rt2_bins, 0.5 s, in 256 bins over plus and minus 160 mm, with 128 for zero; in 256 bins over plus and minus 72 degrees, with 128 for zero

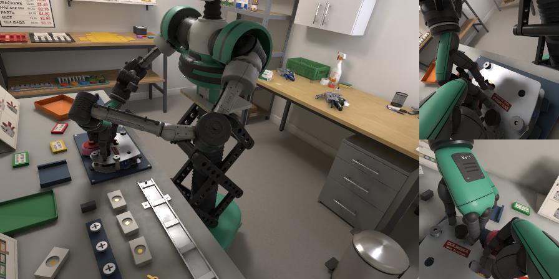R 431 38 51, 0 34 -94, 100 0 0, 0, tips 17 39 124, 16 55 125, 6 44 71, -10 39 64, -21 39 57. L 457 105 54, 0 1 -100, 43 90 1, 24, tips 15 -20 124, 15 -74 125, 6 -44 74, -10 -40 66, -22 -39 60. Base. Camera 598 837 537, -52 -69 -51, -83 55 10

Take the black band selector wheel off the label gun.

0 129 128 137 129 127 128 241 127 126 128 127 129 129 128 128 130 128 128 130 128 128 130 128 128 128 128 128 128 191 128 128 128 128 128 128 128 128 128 128 128 128 128 128 128 128 128 128
